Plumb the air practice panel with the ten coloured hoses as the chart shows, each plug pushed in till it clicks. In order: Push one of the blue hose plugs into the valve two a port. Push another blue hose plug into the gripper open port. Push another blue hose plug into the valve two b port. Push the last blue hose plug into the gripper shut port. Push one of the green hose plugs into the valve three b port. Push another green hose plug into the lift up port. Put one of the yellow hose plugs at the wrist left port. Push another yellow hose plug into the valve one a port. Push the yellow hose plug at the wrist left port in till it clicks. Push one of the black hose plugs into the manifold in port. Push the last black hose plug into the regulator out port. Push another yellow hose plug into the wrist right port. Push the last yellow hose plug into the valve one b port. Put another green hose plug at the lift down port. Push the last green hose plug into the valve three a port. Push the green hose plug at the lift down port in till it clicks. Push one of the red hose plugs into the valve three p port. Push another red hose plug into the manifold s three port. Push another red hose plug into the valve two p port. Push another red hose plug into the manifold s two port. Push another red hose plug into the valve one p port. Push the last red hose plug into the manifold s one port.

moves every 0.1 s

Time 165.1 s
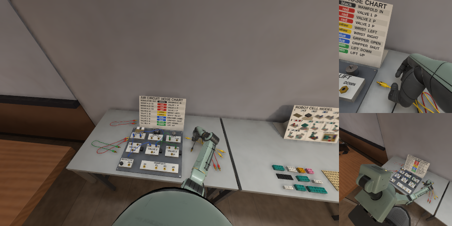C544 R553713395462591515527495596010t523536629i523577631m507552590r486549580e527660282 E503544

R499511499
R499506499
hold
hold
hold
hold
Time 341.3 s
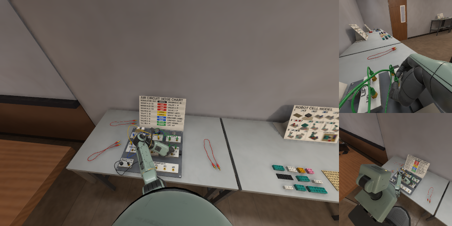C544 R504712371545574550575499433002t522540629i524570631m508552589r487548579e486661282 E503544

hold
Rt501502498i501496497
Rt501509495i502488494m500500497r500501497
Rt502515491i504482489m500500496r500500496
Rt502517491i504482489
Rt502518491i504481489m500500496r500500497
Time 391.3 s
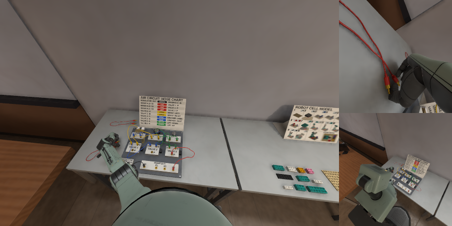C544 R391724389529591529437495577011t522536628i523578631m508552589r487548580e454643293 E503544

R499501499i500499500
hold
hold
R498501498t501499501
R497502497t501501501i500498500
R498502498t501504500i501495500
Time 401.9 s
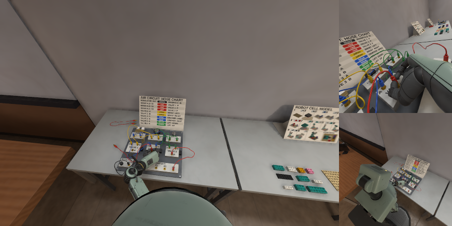C544 R470710363488560579597492521001t525541630i525567630m508554576r487552567e502671243 E503544

R501503496499500500500t498507497i501494497
R501503497495500499500
R500502499491500499500
R500501500489500499500t498507497
R500501500489500498500
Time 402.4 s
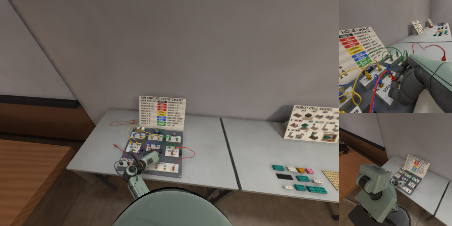C544 R470711362488567573597493522002t525540630i525567630m508554576r487552567e501671245 E503544

R501501500493500498500
R501502500
Ri501495497
Rt498507497
hold
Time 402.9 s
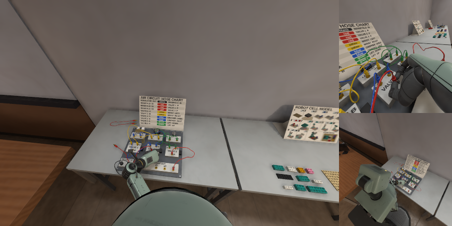C544 R470711362490573568597493523002t524540630i525567630m508554576r487552567e500671246 E503544

hold
Rt499509496i501493497m500500501r500499501
R501502500t500515492i502488493m500500502r500499502
R501504499t502522488i504482489
R501506499m499500500
R502508500m500500499r500500499
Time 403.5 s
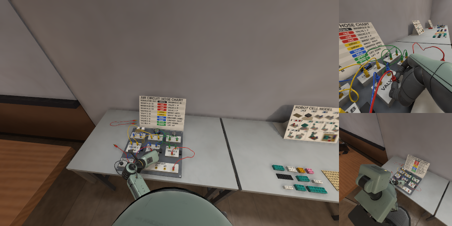C544 R470712361490573568597493523001t523540630i525567630m508554577r487551569e501671246 E503544

R502509501
R501510501
R501509501
R501508501
hold
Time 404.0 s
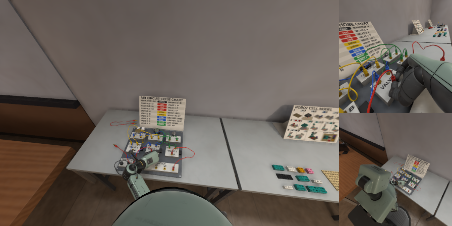C544 R470713361489573568597493523001t524540629i525567630m508554576r487551568e501671246 E503544

R501507502
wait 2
R501505502t500511495i502491495
R501503502t500499500i500499500
R501502502i500501500
R501501502t500499500
R500499500t500499500i500502500
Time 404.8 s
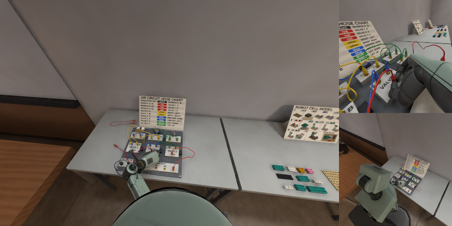C544 R470714361490573567597493523003t524539629i525567630m508554576r487551568e501671245 E503544

R500497498t500499500i500502500
R501489495t500495500i499505500m500500501r500500501
R501480491t499494500i498509500m500499506r500498506
R497470489499499500500t499497499m500500507r500497508
R491461491498496499500m500500507r500497508
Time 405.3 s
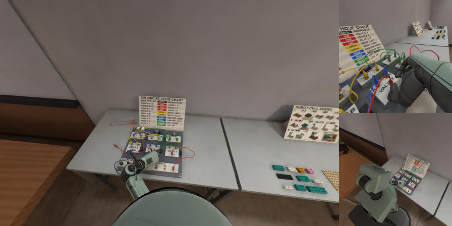C544 R470707358490573567597493523011t524534629i524575630m508553580r487550571e503671243 E503544

R478456498496492498500t499501500m500500507r500499506
R466457506494489498500t499501500r500500504
R453467513493486497500m499499504
R445479517492483496500
R442491518492481496500r500500501
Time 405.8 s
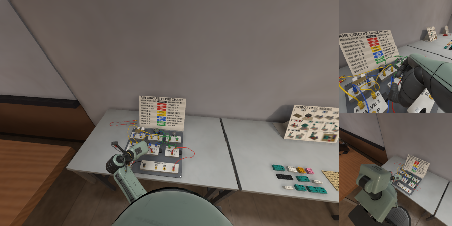C544 R449686360479581554589492546011t522535629i523577630m508552589r487548579e492670253 E503544

R441499518492481496500m500500501
R440501518493481496500
R440504518494481497500
R444513517495482497500
R449523515496484497500
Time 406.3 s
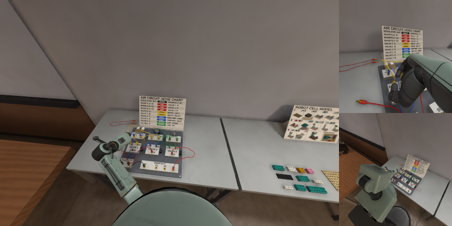C544 R416689369471590534567493574011t522535629i523578630m508552590r487548580e476664268 E503544

R458531512497487499500
R469536509498491500500
R480537506500494500500
R488535503
R494530501500499501500
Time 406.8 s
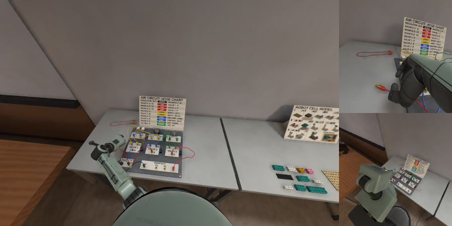C544 R400707374469591526554494584011t522535629i523578630m508552590r487548580e468660273 E503544

R498525500
R501518500
R501512500
R501506500
hold
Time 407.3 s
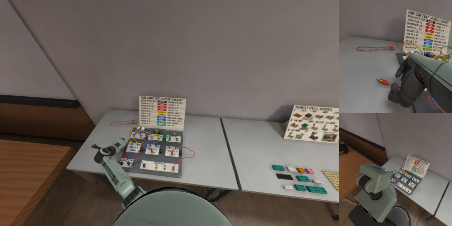C544 R399716374468591526554495584011t522535629i523578630m508552590r487548580e468660274 E503544

hold
hold
hold
R493505505
R486510509
R484512510
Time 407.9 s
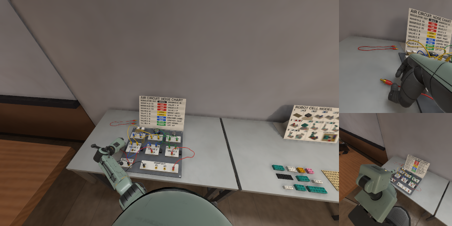C544 R396718376468591526554495584011t522535629i523578630m508552590r487548580e464657277 E503544

R486513508
R491511505
R496509502
R500507500
R500505500
